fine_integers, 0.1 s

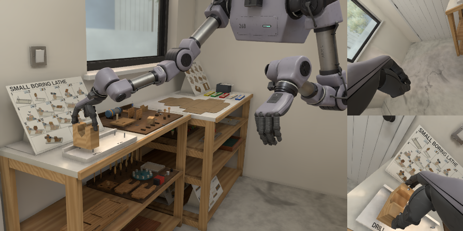R 651 -321 126, -2 -2 -100, 46 -89 0, 86, tips 15 -4 124, 25 97 125, 5 98 125, -12 43 56, -28 40 51. L 345 322 213, -3 16 -99, -100 5 4, 0, tips 15 -41 124, 21 -51 125, 5 -50 125, -11 -51 122, -29 -52 109. Base. Camera 1068 859 493, -56 -79 -25, -82 57 4
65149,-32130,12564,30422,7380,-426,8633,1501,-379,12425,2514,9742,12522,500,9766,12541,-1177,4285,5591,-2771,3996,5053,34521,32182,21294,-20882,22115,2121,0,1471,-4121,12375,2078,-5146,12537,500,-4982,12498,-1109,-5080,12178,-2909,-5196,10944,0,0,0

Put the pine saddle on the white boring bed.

65182,-32160,10956,30416,7395,-391,7162,1740,2796,12442,2415,7942,12686,500,8240,12459,-1169,4292,5592,-2750,4003,5047,34526,32169,21293,-20884,22118,2118,0,1516,-4449,12218,2076,-4873,12451,500,-4901,12458,-1135,-5073,12180,-2913,-5191,10945,11,1,-1
